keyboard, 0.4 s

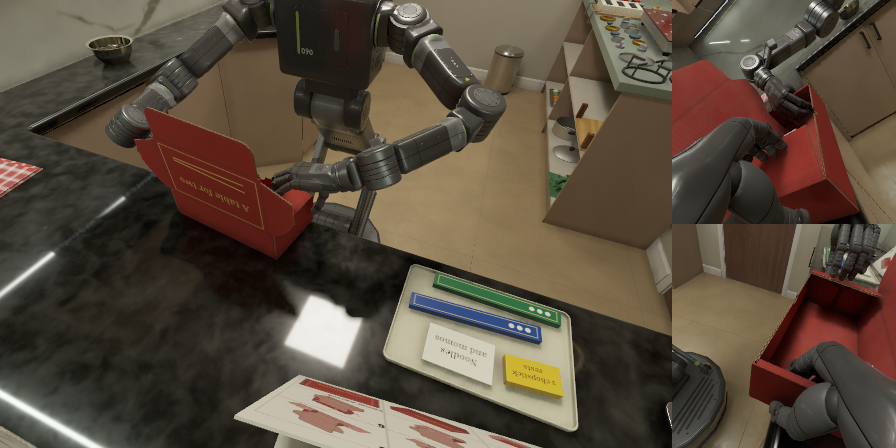R -298 598 740, 18 92 35, 89 0 -45, 7, tips 17 37 123, 21 57 125, 4 62 123, -12 59 120, -28 89 109. L -62 530 605, -36 93 11, 88 38 -29, 72, tips 15 -3 124, 21 -91 125, 4 -90 125, -12 -91 122, -28 -93 108. Base. Camera 621, 3 71 71, 100 -4 0

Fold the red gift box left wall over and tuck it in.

R> x7 L> a4 f9 s2 i1 e1 j1 x1 index 0 1 0
